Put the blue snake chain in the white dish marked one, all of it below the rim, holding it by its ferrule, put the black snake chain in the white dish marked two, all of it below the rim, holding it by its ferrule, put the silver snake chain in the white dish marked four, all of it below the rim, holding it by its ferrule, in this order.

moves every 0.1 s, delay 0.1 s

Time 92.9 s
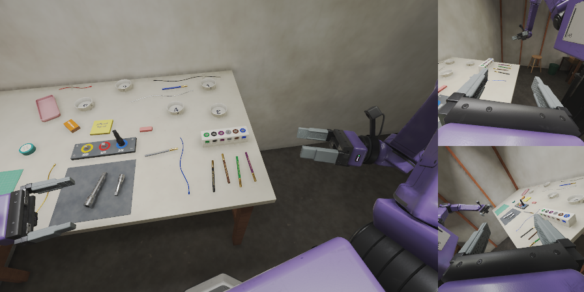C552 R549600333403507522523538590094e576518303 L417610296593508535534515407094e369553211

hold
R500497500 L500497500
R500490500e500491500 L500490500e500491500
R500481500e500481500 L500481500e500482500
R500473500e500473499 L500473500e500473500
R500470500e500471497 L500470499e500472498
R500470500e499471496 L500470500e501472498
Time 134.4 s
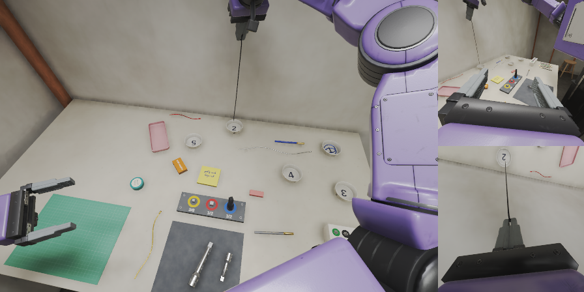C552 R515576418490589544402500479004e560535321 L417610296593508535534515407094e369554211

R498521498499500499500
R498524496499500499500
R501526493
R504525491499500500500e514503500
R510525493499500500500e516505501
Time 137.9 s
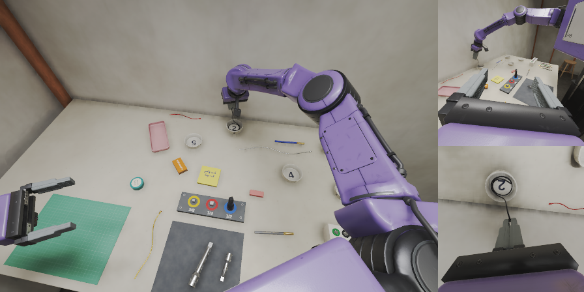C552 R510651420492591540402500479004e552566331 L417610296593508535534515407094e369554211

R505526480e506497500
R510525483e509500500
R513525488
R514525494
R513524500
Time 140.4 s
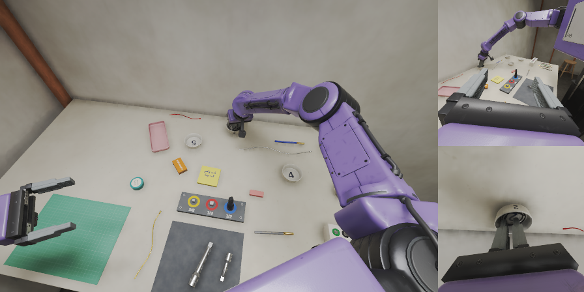C552 R517671414491591540402500479013e555572331 L417610296593508535534515407094e369554211

hold
hold
hold
hold
hold
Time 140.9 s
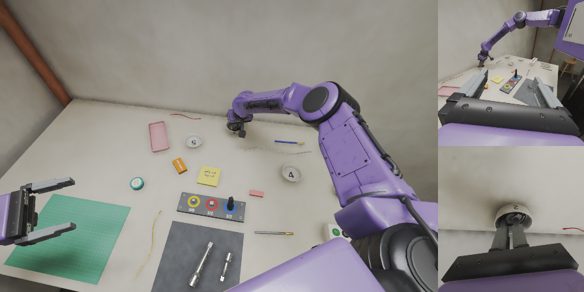C552 R517671414491591540402500479013e555572331 L417610296593508535534515407094e369554211

hold
R500494500
R500486500
R500473500
R501463500
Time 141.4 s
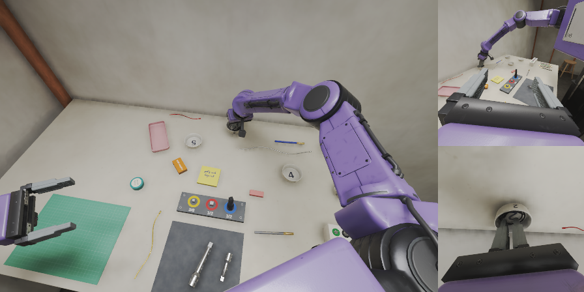C552 R517669413491591540402500479013e555571331 L417610296593508535534515407094e369554210

R503452498500502500500
R509446495500505500500e518459493
R523450488499513500500e522456490
R537460480498521500503e524456486
R550477473498528500500e520459485
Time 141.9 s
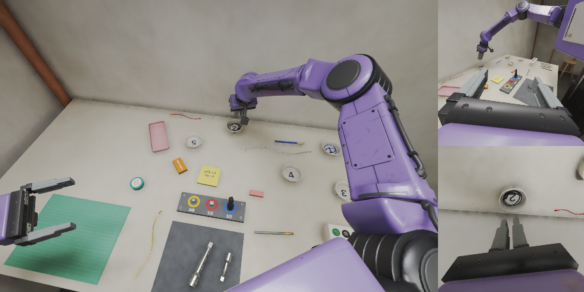C552 R520650412494591541401500485013e562556329 L417610296593508535534515407094e369554211

R556489470498531500500e517464484
R558497468498533500500e513469485
R558500468498533501500
R558501468498534500500
R559501467498534500503
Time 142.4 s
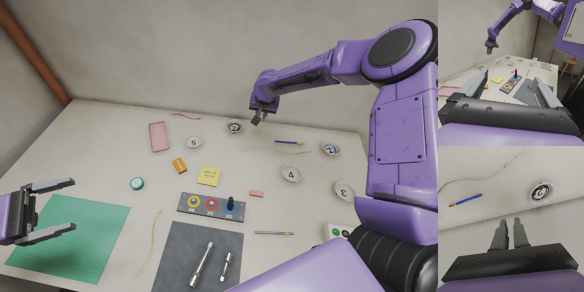C552 R542644400510592538404499529016e569540323 L417610296593508535534515407094e369554211

R558500467498534500500e509482487
R558500467498533500500e512485487
R558503467498533500500e513490489
R558507468498532500500
R555515472498530500500
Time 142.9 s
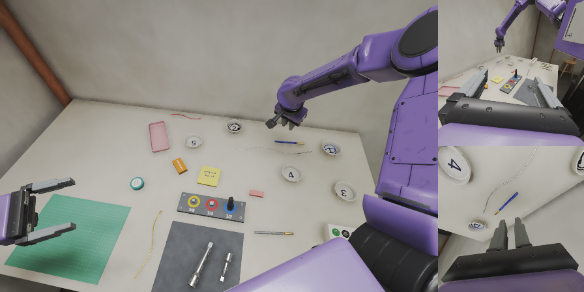C552 R567644386525593527429499571019e574532317 L417610296593508535534515407094e369554211

R550524477498526500503
R541535486499518500500
R531542494499511500500e505528515
R521545500e504533516
R515542503500502500500e502533515
